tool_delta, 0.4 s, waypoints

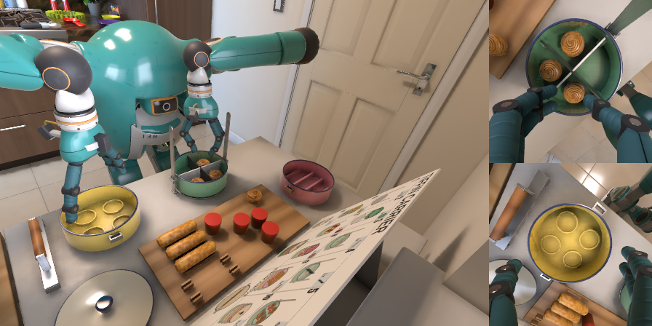R -257 378 396, 0 100 0, 15 0 99, 126, tips 0 -75 145, 12 74 146, -12 74 146. L -69 389 606, 9 99 -10, -98 10 14, 34, tips 0 26 146, 12 -25 147, -12 -25 147. Camera 1283, 7 57 82, 99 -12 0

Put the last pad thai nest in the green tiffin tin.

R500500500t500500500i500500500m500500500 L542448491494498518501t500500501i500500500m500500500
